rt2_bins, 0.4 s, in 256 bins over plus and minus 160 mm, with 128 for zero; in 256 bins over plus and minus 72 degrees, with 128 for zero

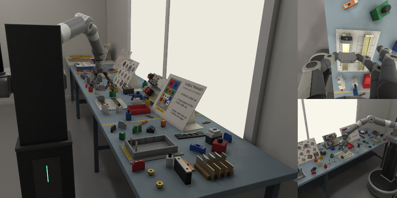R 662 -396 129, -1 -6 -100, 1 -100 6, 49, tips 0 -38 175, 30 95 176, 0 34 177, -30 95 176. Base. Camera -1209 -55 608, 89 -35 -29, -36 -93 3

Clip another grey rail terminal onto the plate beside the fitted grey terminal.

0 136 128 79 128 128 129 198 128 128 128 128 128 128 128 128 128 128 128 128 128 128 128
